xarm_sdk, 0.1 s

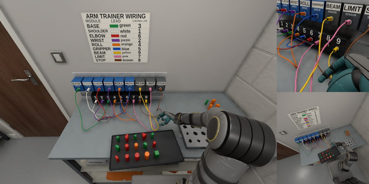R 427 24 96, -10 62 -78, 97 22 5, 13, tips 13 21 104, 13 58 105, 5 36 62. Base. Camera 25 158 667, 77 -1 -63, -1 -100 0
arm.set_servo_cartesian([427.3, 24.4, 96.2, 176.2, -38.9, 105.3])
arm.set_gripper_position(136)
arm.move_thumb(13.3, 21.5, 104.3)
arm.move_index(13.1, 57.7, 105.5)
arm.move_middle(5.3, 36.3, 62.1)
base.move(0.0, 0.0, 0.0)

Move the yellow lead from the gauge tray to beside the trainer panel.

arm.set_servo_cartesian([423.9, 7.7, 75.8, 180.1, -30.4, 110.1])
arm.set_gripper_position(141)
arm.move_thumb(13.3, 21.3, 104.3)
arm.move_index(13.0, 57.9, 105.5)
arm.move_middle(5.7, 37.0, 62.2)
base.move(0.0, -0.3, 0.0)
